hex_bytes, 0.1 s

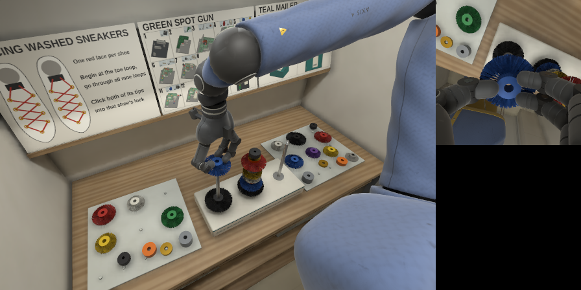R -14 469 427, 1 100 0, 69 0 73, 22, tips 0 -24 158, 15 20 160, -15 21 160. Base. Camera 1542, -2 68 73, 100 2 0

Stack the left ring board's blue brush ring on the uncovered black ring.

8037F18257EC7DD800F4B800800800800800800800800800800800800
